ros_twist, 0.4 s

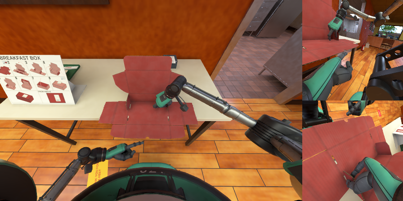R 471 -92 835, 38 -33 -86, -18 89 -42, 27, tips 19 31 124, 18 44 123, 1 102 124, -10 43 56, -22 42 51. L 183 94 754, -39 -68 -62, -74 63 -23, 0, tips 26 -84 88, 26 -144 96, 5 -40 63, -10 -38 58, -21 -38 54. Base. Head 0 48. Camera 106 0 1348, 62 0 -79, 0 -100 0

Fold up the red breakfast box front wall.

right_twist: {linear: {x: 0.000, y: 0.000, z: 0.000}, angular: {x: 0.00, y: 0.00, z: 0.00}}
right_gripper: {position: 0.012}
right_thumb: {thumb_x: 0.000, thumb_y: 0.000, thumb_z: 0.000}
right_index: {index_x: 0.000, index_y: 0.000, index_z: 0.000}
right_middle: {middle_x: 0.000, middle_y: 0.000, middle_z: 0.000}
right_ring: {ring_x: 0.000, ring_y: 0.000, ring_z: 0.000}
right_little: {little_x: 0.000, little_y: 0.000, little_z: 0.000}
left_twist: {linear: {x: 0.041, y: -0.096, z: -0.049}, angular: {x: -0.16, y: 0.09, z: 0.12}}
left_gripper: {position: 0.000}
left_thumb: {thumb_x: 0.000, thumb_y: 0.000, thumb_z: 0.000}
left_index: {index_x: 0.000, index_y: 0.000, index_z: 0.000}
left_middle: {middle_x: 0.000, middle_y: 0.000, middle_z: 0.000}
left_ring: {ring_x: 0.000, ring_y: 0.000, ring_z: 0.000}
left_little: {little_x: 0.000, little_y: 0.000, little_z: 0.000}
cmd_vel: {linear: {x: 0.000, y: 0.000}, angular: {z: 0.000}}
head: {pan: 0.00, tilt: 0.00}
